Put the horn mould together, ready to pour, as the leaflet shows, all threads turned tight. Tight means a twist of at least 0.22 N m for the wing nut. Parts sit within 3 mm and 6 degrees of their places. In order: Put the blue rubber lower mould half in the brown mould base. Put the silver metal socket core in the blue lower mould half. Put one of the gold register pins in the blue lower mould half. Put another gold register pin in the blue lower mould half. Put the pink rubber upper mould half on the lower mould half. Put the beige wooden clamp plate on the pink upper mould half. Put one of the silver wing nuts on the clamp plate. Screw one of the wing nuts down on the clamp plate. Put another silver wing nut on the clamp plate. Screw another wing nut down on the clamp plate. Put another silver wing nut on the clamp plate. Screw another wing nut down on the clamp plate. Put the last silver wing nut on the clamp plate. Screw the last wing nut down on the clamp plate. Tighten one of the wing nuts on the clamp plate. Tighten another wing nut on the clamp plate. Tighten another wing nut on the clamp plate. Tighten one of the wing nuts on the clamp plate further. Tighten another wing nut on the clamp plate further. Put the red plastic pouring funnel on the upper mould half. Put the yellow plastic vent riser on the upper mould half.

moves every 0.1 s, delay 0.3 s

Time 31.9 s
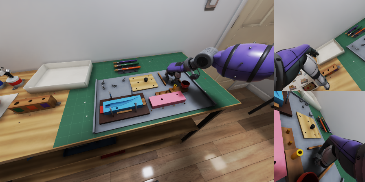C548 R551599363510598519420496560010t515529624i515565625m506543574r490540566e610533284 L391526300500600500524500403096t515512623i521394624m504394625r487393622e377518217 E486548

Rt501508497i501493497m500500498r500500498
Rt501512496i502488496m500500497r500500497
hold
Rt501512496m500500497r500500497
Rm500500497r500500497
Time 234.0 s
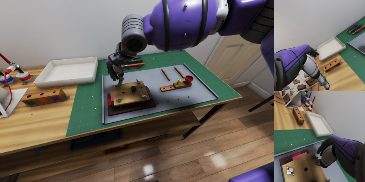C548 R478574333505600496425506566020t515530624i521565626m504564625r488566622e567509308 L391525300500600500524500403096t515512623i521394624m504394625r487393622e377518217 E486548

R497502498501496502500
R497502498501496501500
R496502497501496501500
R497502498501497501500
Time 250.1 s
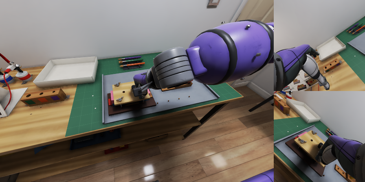C548 R504580315499600500458499591000t508541623i520539620m504560626r487560623e589519301 L391523300500600500524500403096t515512623i521394624m504394625r487393622e377517218 E486548

Rt500499500i500501500m500501500r500501500
Rt500499500i500502500m500502500r500502500
R501501501500502500500t501499500i500503500m500503500r500502500
R501501501t501498500i500504501m500503500r500503500
Rt504492501i501516504m500508500r500506499
Rt506491501i501524505r500504499
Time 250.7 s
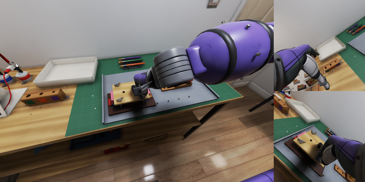C548 R504580316499600500459499591000t507539623i520539620m504561626r487562623e589519301 L391523300500600500524500403096t515512623i521394624m504394625r487393622e377517218 E486548

Rt506492501i502530506m500503500r500501499
Rt504496500i502531506m500498500
Ri501510502m500496500
Rt502500500i500498501
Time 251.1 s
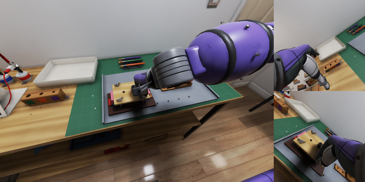C548 R504580316499600500460499592009t510533624i520546619m504568626r487567622e589519302 L391523300500600500524500403096t515512623i521394624m504394625r487393622e377517218 E486548

Rt501500500i499492500
hold
R500498500
R500494500
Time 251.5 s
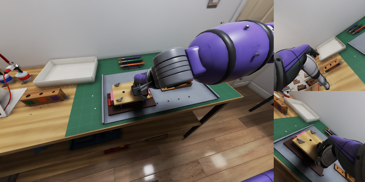C548 R504580316500600501460499592024t514529624i522570625m504565626r487566622e589519301 L391523300500600500524500403096t515512623i521394624m504394625r487393622e377517218 E486548

R500490500
R500487500
R499486500500496499500
R497488500499487499500
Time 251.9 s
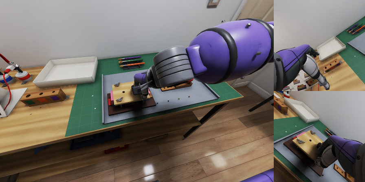C548 R504579316500600501460499592021t515529624i521565625m504565626r487566622e589518301 L391523300500600500524500403096t515512623i521394624m504394625r487393622e377517218 E486548

R495490499499476500500
R493495499500463500500e517502488
R492499499500456500500e514503490
R491501499500454501500e506503495
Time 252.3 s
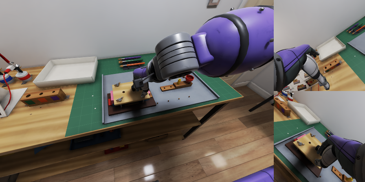C548 R504574316500600500456500590021t515529624i521565625m504565626r487566622e590516300 L391523300500600500524500403096t515512623i521394624m504394625r487393622e377517218 E486548

R491501499500455501500
R491500500500457500500
R491501500500455500500
R491501499500454500500
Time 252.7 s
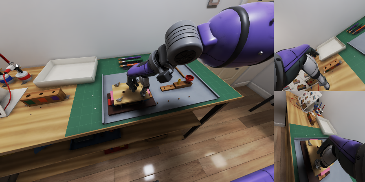C548 R500572315501600500415501552021t515529624i521565625m504565626r487566622e596517296 L391524300500600500524500403096t515512623i521394624m504394625r487393622e377517218 E486548

R490501498500452500500
R490501498500451500500e463511521
R490501498500451500500e455507521
R490501498500451500500e453506518
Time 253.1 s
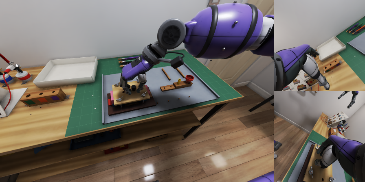C548 R496572315501600500402501479021t515529624i521565625m504565626r487566622e589521301 L391523300500600500524500403096t515512623i521394624m504394625r487393622e377517218 E486548

R490501499500452500500e450504515
R490501499500452500500e449502511
R490501499501451500500e446498508
R490501499501451500500e448497504
